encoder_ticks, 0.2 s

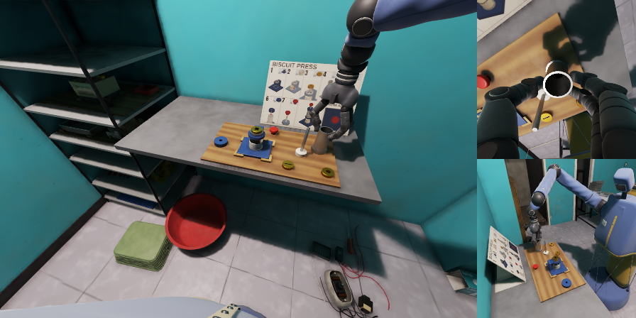R joints 131 20 -125 100 -65 33 -77, 772 -77 110, 0 -1 -100, -45 -89 0, 41, tips 0 -32 176, 15 32 178, -15 32 178. Torso joints 470. Base. Camera 134 27 471, 68 27 -68, 37 -93 0
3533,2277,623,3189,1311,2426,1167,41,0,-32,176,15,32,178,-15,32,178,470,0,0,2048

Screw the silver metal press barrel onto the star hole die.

3545,2274,626,3183,1304,2440,1152,26,0,-9,168,15,14,173,-15,12,172,470,0,0,2048
